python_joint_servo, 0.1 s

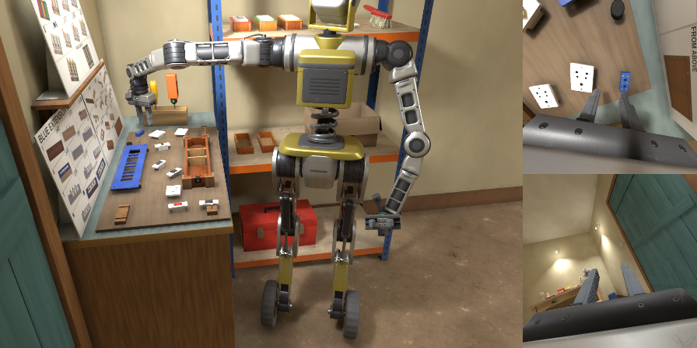R joints -21 22 -79 41 97 -102 29, -293 -202 781, -84 22 49, 12 97 -22, 40. L joints 85 113 -110 62 -74 70 -71, 97 728 912, 3 -3 -100, 28 96 -2, 34. Torso joints 462. Base. Camera -1372 -40 1504, 87 17 -47, 19 -98 -1
right.servo_j([-0.369, 0.387, -1.374, 0.708, 1.684, -1.775, 0.506])
right.gripper.move(0.040)
left.servo_j([1.491, 1.981, -1.927, 1.083, -1.288, 1.218, -1.243])
left.gripper.move(0.034)
torso.move(0.462)
base.move(0.000, 0.000, 0.000)

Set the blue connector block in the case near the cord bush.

right.servo_j([-0.368, 0.387, -1.375, 0.708, 1.684, -1.774, 0.505])
left.servo_j([1.512, 1.901, -2.010, 0.912, -1.231, 1.195, -1.174])
